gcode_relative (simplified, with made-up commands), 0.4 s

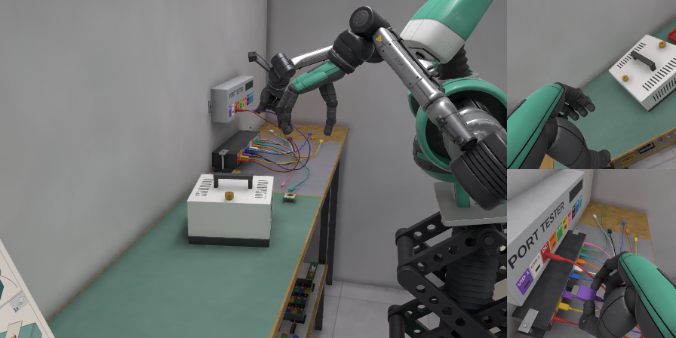R 614 -302 197, 46 -4 -89, -9 -100 -1, 7, tips 18 31 107, 18 61 108, 7 45 62, -10 43 56, -22 42 51. L 373 332 308, 0 0 -100, -100 0 0, 61, tips 15 -9 125, 21 -85 126, 4 -85 125, -12 -86 122, -27 -87 110. Base. Camera 247 1326 538, 22 -93 -30, -97 -23 1

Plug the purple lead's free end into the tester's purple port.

T1 G91 G1 X48.5 Y2.9 Z-12.0 A-0.2 B-0.3 C2.4 S0.0
T2 G91 G1 X0.0 Y0.0 Z0.0 A0.0 B0.0 C0.0 S60.7
